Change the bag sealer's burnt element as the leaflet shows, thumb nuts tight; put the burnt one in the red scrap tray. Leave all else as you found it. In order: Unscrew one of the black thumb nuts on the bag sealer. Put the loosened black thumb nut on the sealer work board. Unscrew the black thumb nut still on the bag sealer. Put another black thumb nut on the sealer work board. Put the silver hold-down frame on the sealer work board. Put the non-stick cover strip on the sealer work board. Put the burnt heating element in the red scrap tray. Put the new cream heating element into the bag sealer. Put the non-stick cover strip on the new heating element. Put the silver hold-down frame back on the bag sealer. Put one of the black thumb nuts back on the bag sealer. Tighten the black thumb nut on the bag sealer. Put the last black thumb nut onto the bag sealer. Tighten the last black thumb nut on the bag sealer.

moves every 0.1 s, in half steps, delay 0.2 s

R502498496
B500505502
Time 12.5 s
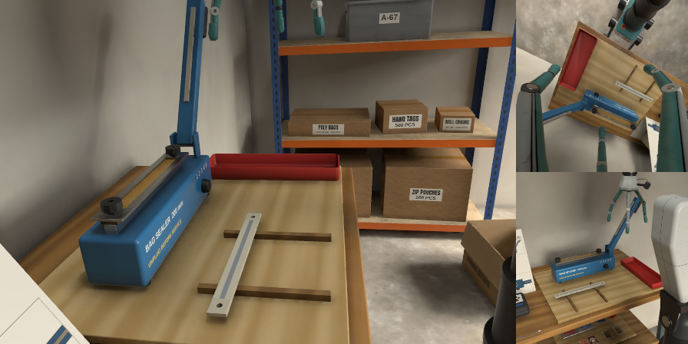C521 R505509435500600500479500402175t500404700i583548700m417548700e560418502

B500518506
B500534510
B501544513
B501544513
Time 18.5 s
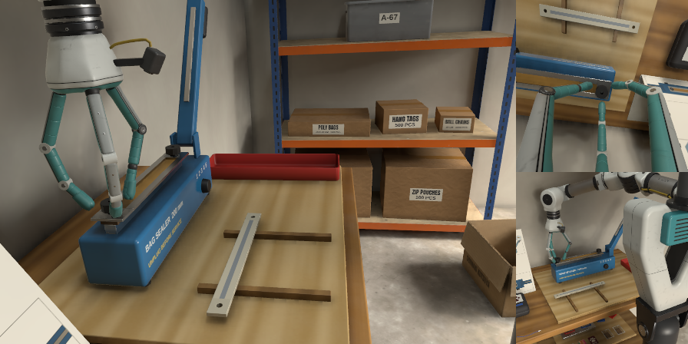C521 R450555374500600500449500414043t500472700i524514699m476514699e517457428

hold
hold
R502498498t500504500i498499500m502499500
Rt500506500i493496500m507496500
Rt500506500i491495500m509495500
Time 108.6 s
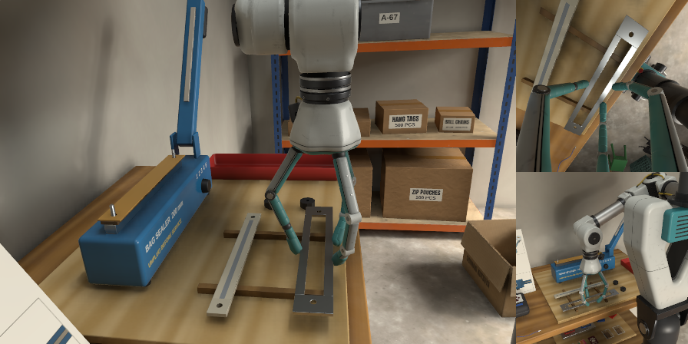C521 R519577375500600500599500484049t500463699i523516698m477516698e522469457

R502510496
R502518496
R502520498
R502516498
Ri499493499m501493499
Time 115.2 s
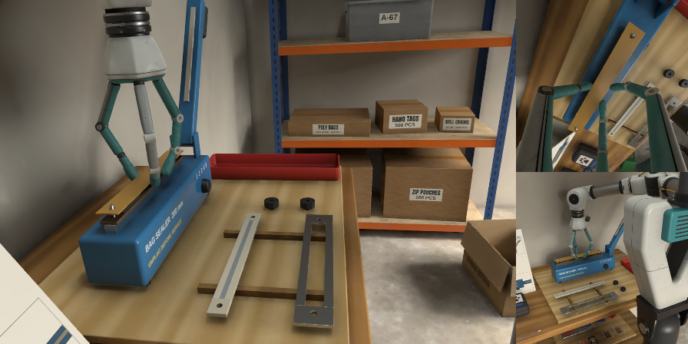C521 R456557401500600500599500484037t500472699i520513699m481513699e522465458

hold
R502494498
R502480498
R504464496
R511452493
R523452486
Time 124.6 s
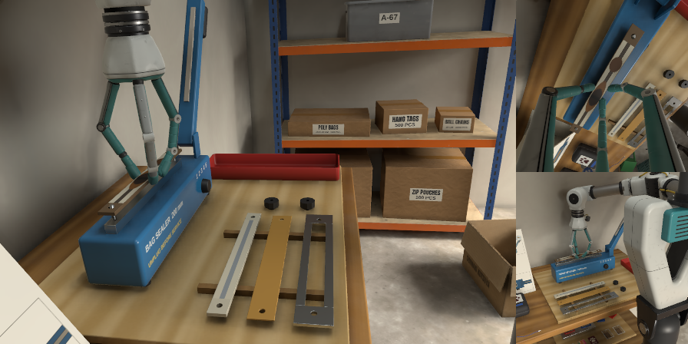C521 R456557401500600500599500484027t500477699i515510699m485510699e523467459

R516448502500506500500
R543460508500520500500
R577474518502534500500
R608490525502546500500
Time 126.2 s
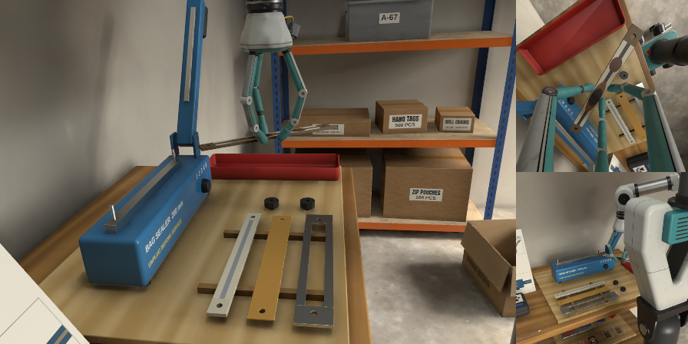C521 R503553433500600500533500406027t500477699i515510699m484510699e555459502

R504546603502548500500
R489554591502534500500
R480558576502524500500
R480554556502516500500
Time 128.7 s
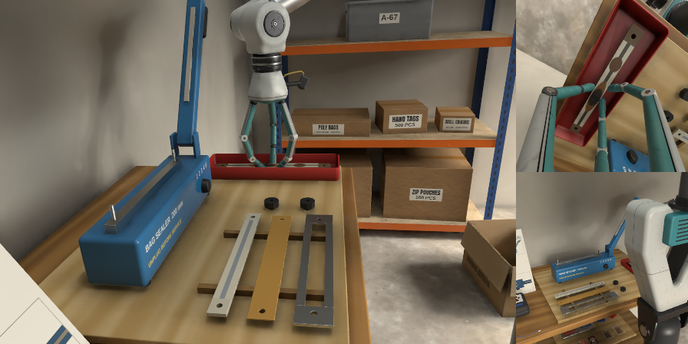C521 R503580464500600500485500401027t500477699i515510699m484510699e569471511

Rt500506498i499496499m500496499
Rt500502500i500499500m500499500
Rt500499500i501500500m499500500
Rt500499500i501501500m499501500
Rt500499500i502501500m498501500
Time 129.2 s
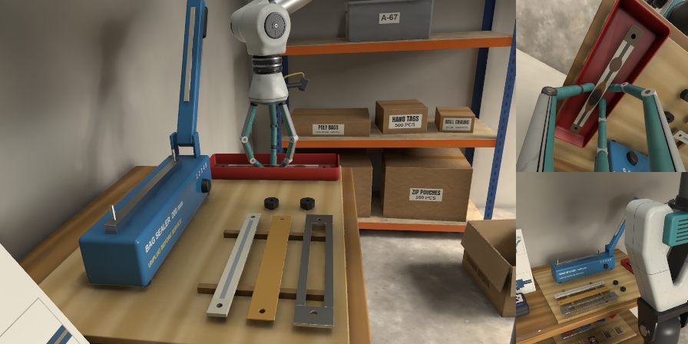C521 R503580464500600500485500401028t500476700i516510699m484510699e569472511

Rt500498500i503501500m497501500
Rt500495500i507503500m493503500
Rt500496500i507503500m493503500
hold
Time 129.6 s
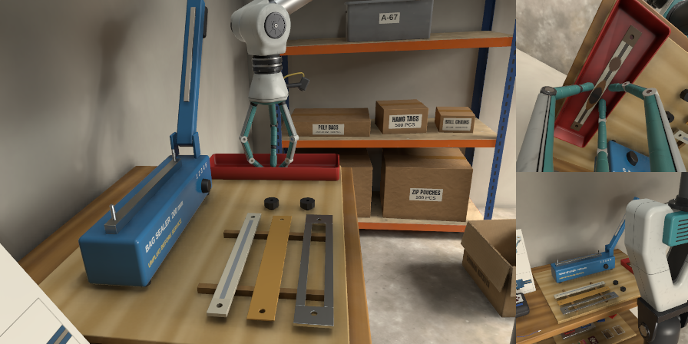C521 R503580464500600500485500401034t500474700i518512699m481511699e569472511

hold
R500494498i501501501m499501501
R500478498
R500458496i501500500
R501440488500496500500
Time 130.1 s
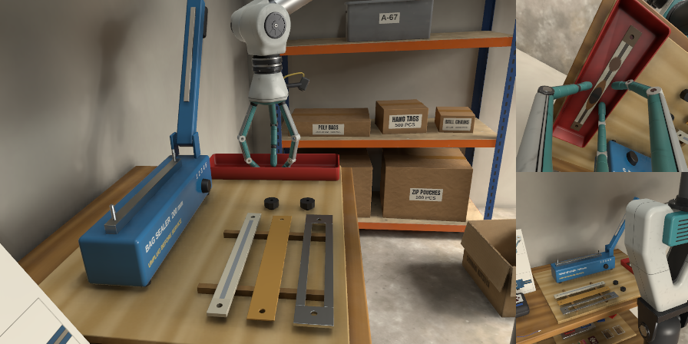C521 R503580464500600500485500401045t500471700i525515699m475514699e569471511

R498434476500488500500
R492450441500470500500
R488470404500450500500e445486470
R484492376500436500500
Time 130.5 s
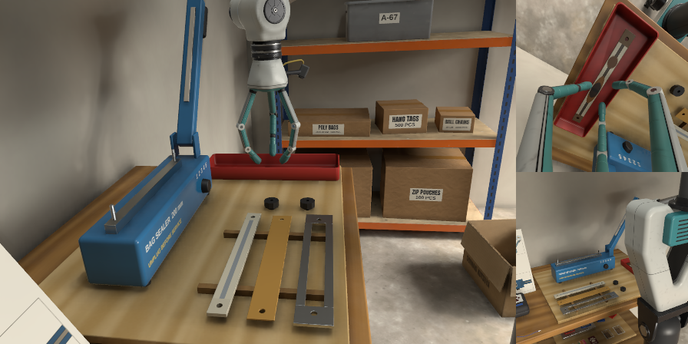C521 R502571462500600500489500401046t500471700i525515699m474515700e569468511

R482498363500428500500
R480502359500426500500
R480504359500426500500
R482504359500428500500
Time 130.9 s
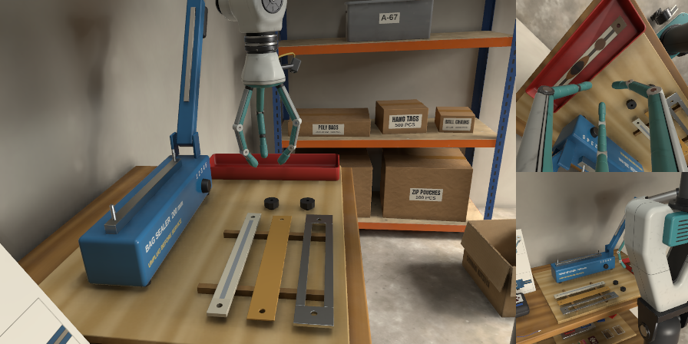C521 R500569442500600500525500403046t500471700i525515699m474515700e554467502

R482504361500428500500e416506417
R482504361500428500500e419506409
R482504359500426502500e425506408
R482506359500426502500e429510402
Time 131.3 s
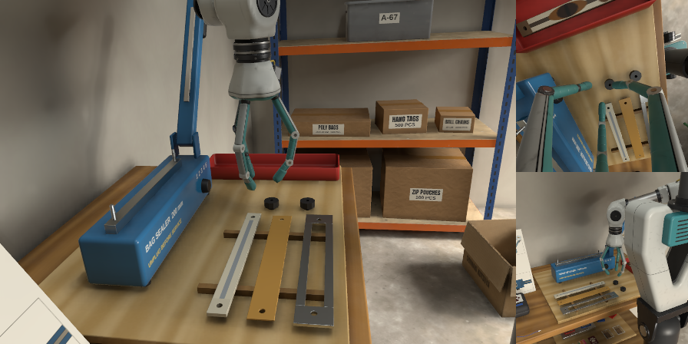C521 R497570422500600500559500419046t500471700i526515699m474515700e543469491

R482504361500428502500
R481504367500430500500
R484508378498436500500
R489518406498450500500
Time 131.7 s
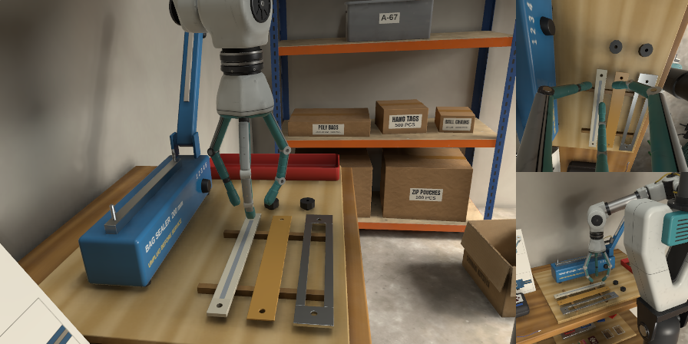C521 R493571398500600500588500452046t500471700i526515699m474515700e529470474

R494524439498468502500
R497520470500484502500
hold
hold
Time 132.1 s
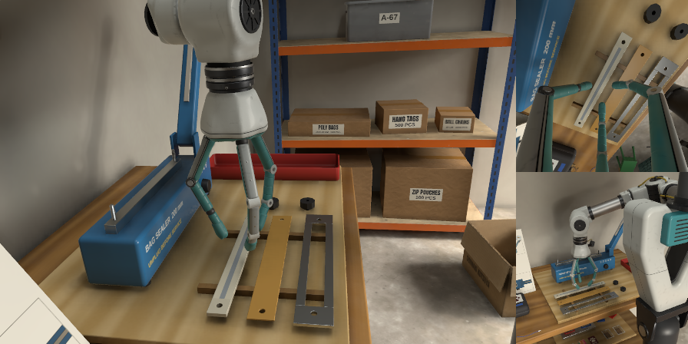C521 R491574381501600500598499482046t500471700i526515699m474515700e523473459

hold
hold
hold
hold
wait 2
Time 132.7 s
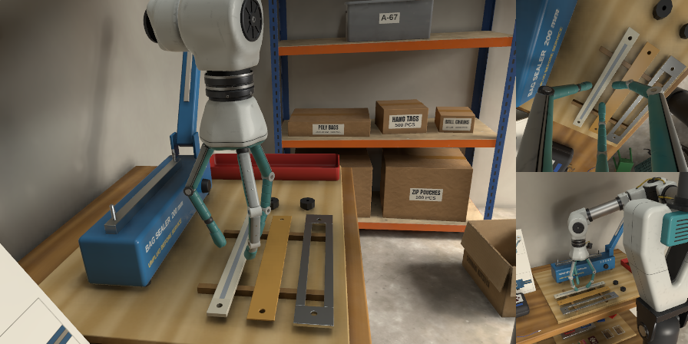C521 R491576380500600500599500484046t500471700i526515699m474515700e522474458

R502510500
R502520500
R502528500
R502524498
R502516498
hold
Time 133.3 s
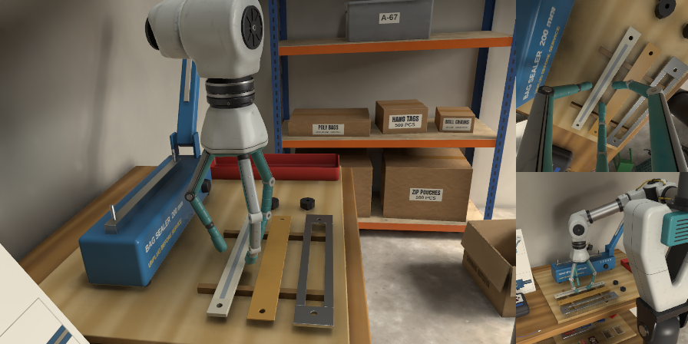C521 R491579380500600500599500484046t500471700i526515699m474515700e522476458

hold
hold
Rt500503500i498499500m503498500
Rt500505500i496498500m505497500
Rt500505500i496498500m505497500
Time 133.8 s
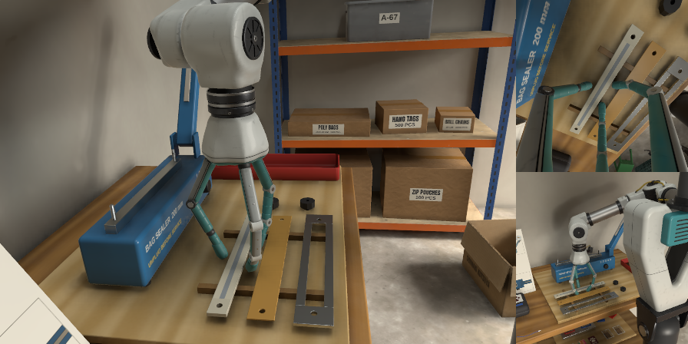C521 R491581380500600500599500484046t500471700i526515699m474515700e522477457

Rt500505500i496498500m505497500
Rt500505500i496498500m504498500
Rt500501500i496498500m501499500
Rt500504499i496497499m505496498
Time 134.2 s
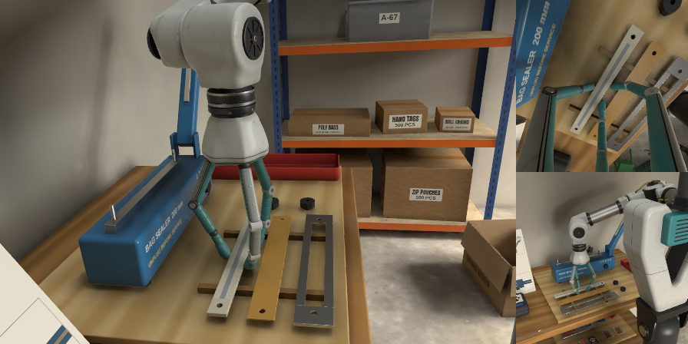C521 R491581380500600500599500484034t500477700i521512699m481512700e522477458

Rt500507498i495495498m508494497
Ri496496498
R500492496t500509497i496496498m505494498
R502486496t500508498i496496499m502494499
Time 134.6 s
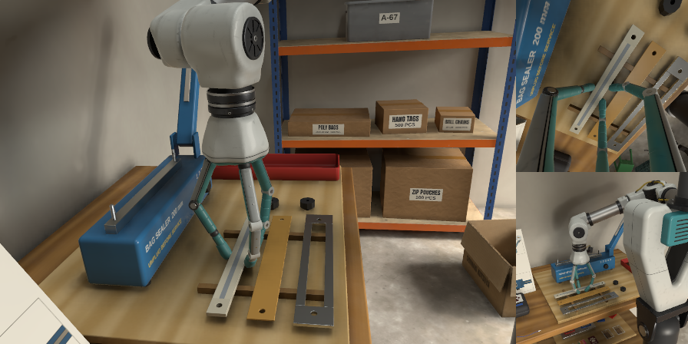C521 R491581380500600500599500484029t500477700i517511699m484511699e522477458

R502480496i497495499
R502478498i498494499
hold
hold
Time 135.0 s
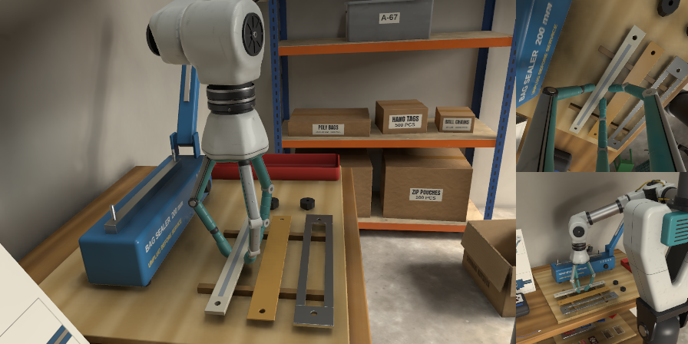C521 R491579380500600500599500484027t500478699i516511699m485510699e522476458

hold
Ri499495499m501493499
hold
hold
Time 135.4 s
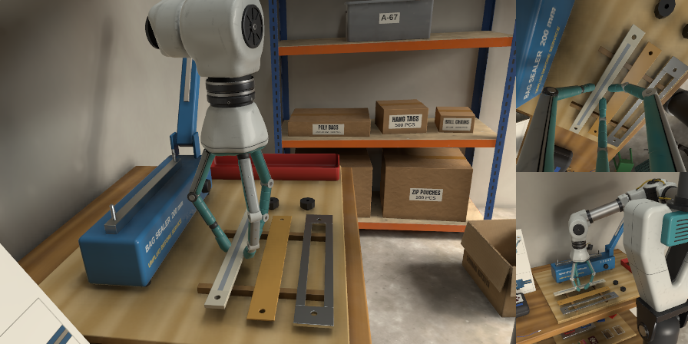C521 R491577380500600500599500484027t500478700i516511699m485510699e522475458

R498480500
R492460503i500494499
R477436514
R461424524
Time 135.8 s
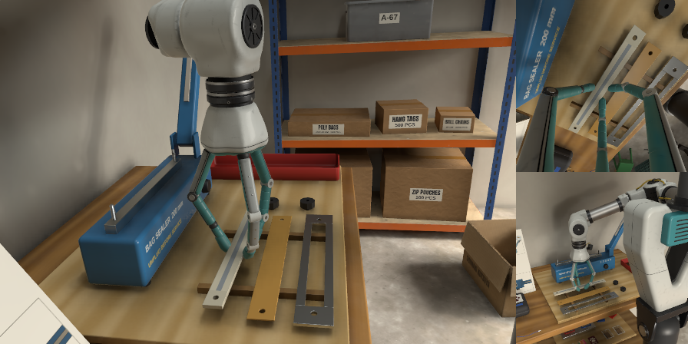C521 R491577380500600500599500484027t500477700i516511699m485510699e522475458

R446414533
R440412536
R434414538500498500500
R429422543
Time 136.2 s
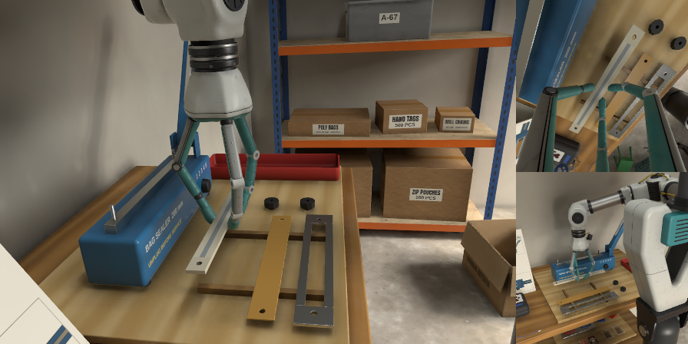C521 R483564385500600500599500484027t500477700i517510699m485510699e524468461

R421438548
R412456551
R412480551
R417496548
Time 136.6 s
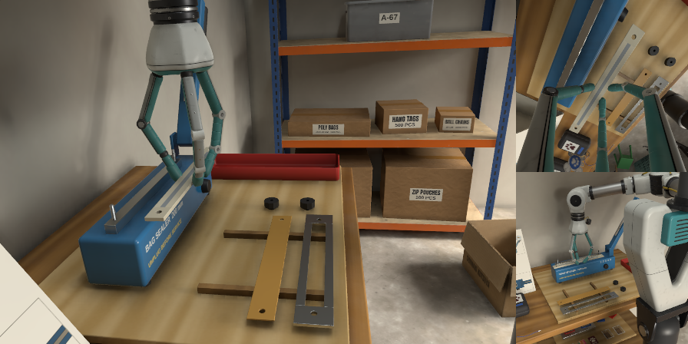C521 R473552391500600500599500485027t500477700i517510699m485509699e524464462

R440512536
R462518522500498502500
R483516508
hold
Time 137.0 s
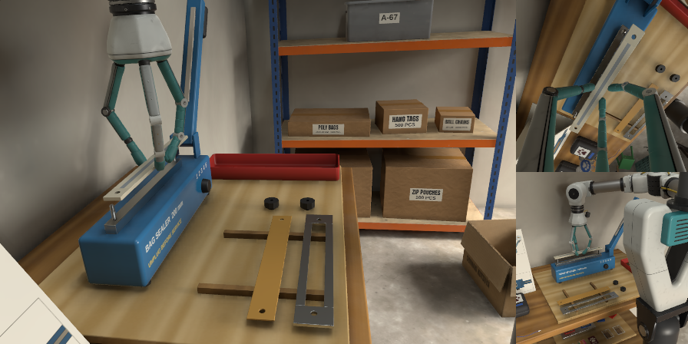C521 R458551400501600500599499485027t500477700i517510699m485509699e523465460

hold
R502498498
hold
hold
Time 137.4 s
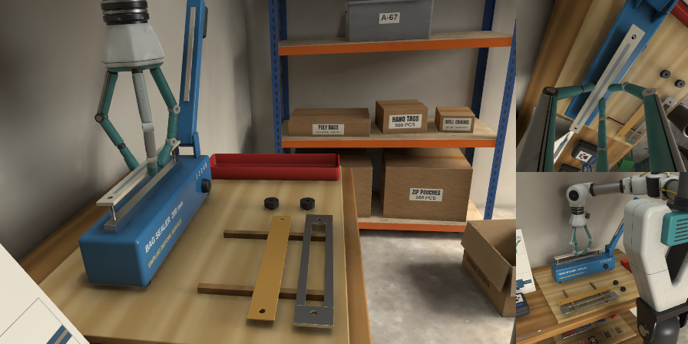C521 R456553401500600500599500486027t500477700i517510699m485509699e523467459

hold
R502498498502502500500
R502502498
R502506498
R502508496500500500500
R502510498
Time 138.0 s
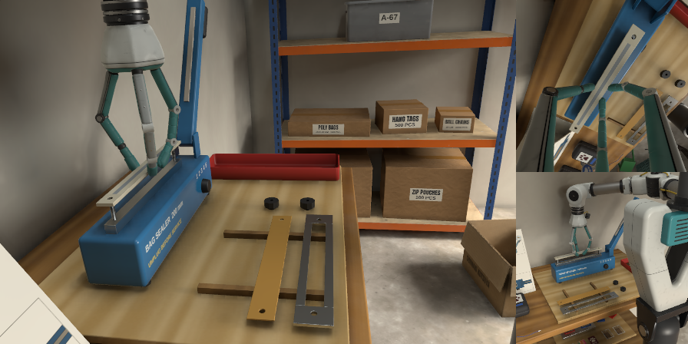C521 R456554401500600500599500485027t500477700i517510699m485509699e523467459

R502510498
R502508498
R502506498
hold
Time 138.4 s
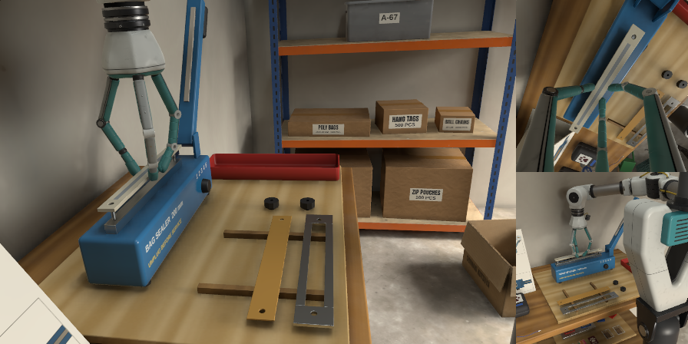C521 R456555401500600500599500485027t500477700i517510699m485509699e523468459

hold
hold
R502506496e498498496
R502514496e497504494
R502520498
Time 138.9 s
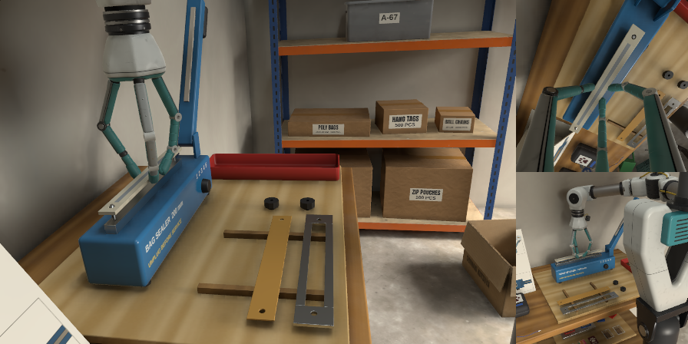C521 R456556401500600500599500485027t500477700i517510699m485509699e523468459

R502520498
hold
R502504498
hold
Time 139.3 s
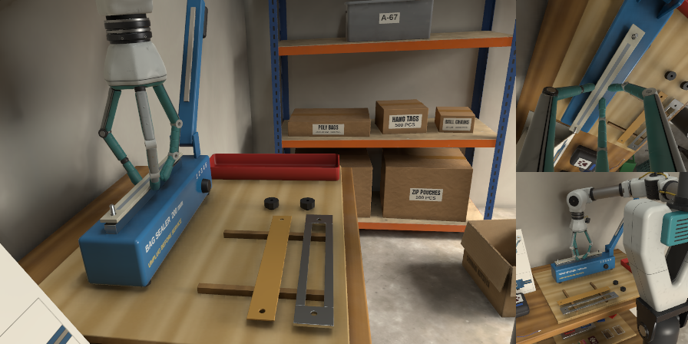C521 R456559401500600500599500485027t500477700i517510699m485509699e522469459

hold
Rt500505499i499497500m500497500
Rt500501500i500501500m500500501
Rt500499500i501500500m499500500
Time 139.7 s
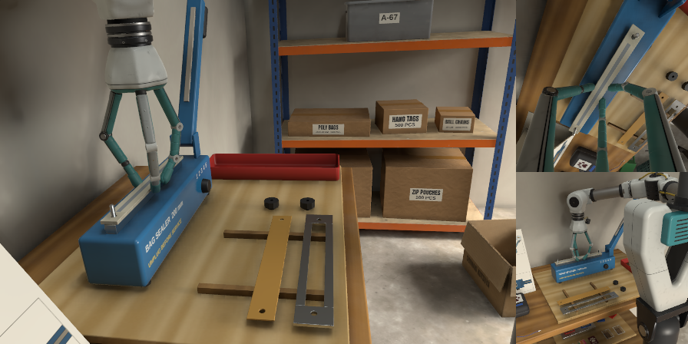C521 R456560401500600500599500485027t500477700i517510699m485509699e522469459

Rt500498500i502500500m498500500
Rt500498500i503501500m497501500
Rt500498500i503501500m497501500
Rt500493500i508504500m491505500
Rt500491500i509505501m489506500
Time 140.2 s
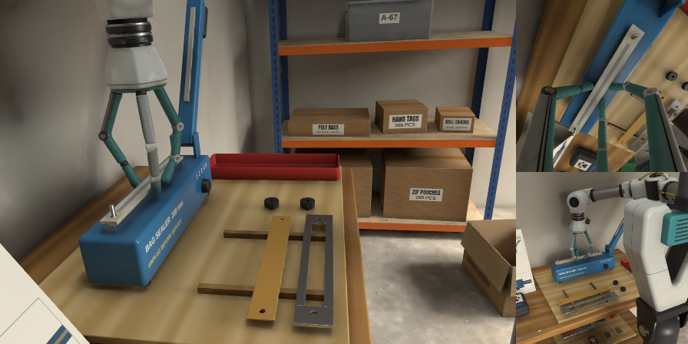C521 R456560401500600500599500485034t500474700i520512699m482511699e522469459

Ri508504501m491505500
Rt500498499
hold
Rm499500500
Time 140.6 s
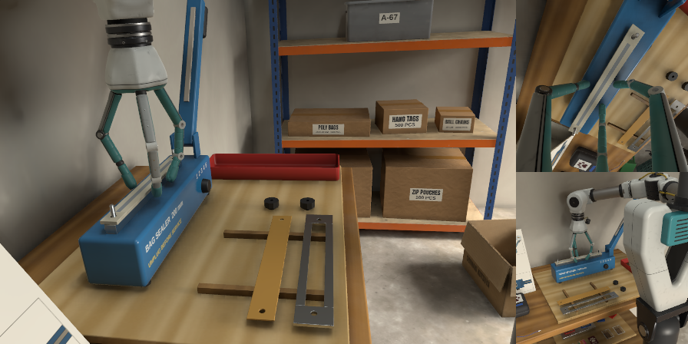C521 R456560401500600500599500485054t500465700i529516700m471517700e522469459

R502488498
R502470496
R511452493
R525438486
R551444475
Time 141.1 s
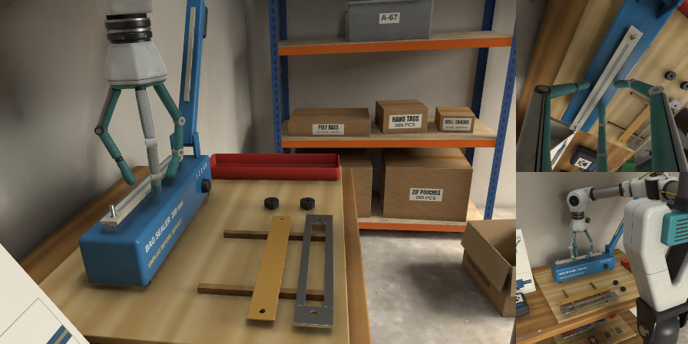C521 R456558401500600500599500485055t500466699i529517700m470517700e522469459

R578464460
R600494448
R608522445
R608542445
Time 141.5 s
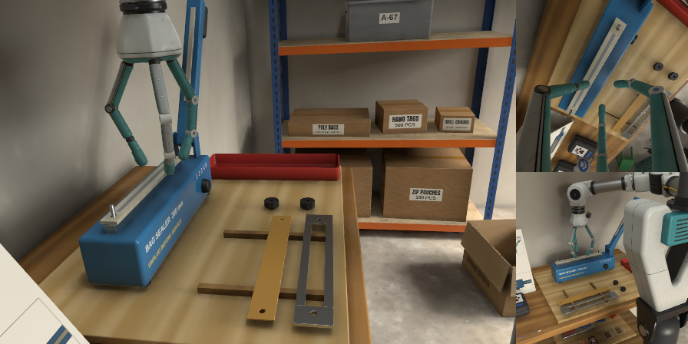C521 R465550397499600500599501485055t500466699i529517700m470517700e524463462

R606558446
R602564448
R602570448
R597572452
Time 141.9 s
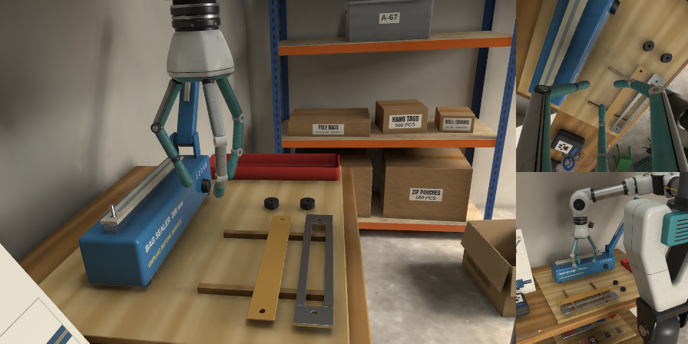C521 R485559387499600500599501485055t500466699i529517700m470517700e525465464

R589570453e492530481
R572564463
R549554475
R528538485
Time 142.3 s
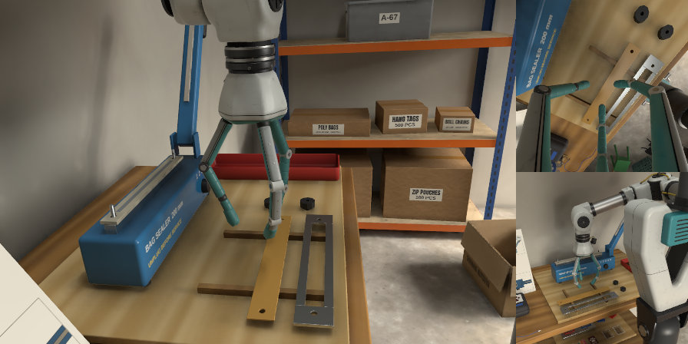C521 R499570380499600500599501485055t500466699i529517700m470517700e524470462

hold
hold
hold
hold
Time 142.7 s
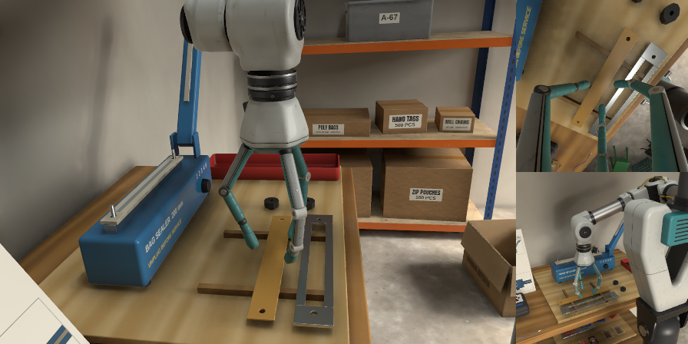C521 R503576378500600500599500485055t500466699i529517700m470517700e523473459

R500510498
R500520498
R500526498
R502524498
R502516498
